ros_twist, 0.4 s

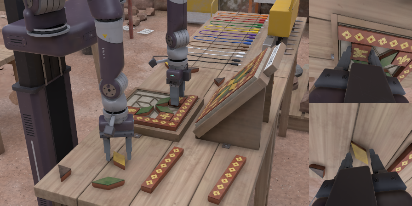R 339 -306 31, -1 0 -100, 89 46 -1, 50. L 385 64 49, 0 0 -100, 1 -100 0, 48. Base. Camera 848 -1184 711, -36 81 -45, 92 39 -3

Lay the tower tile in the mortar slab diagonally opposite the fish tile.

right_twist: {linear: {x: 0.001, y: 0.000, z: -0.007}, angular: {x: 0.00, y: 0.01, z: 0.00}}
right_gripper: {position: 0.012}
left_twist: {linear: {x: 0.000, y: 0.000, z: -0.007}, angular: {x: -0.01, y: 0.01, z: 0.00}}
left_gripper: {position: 0.063}
cmd_vel: {linear: {x: 0.000, y: 0.000}, angular: {z: 0.000}}
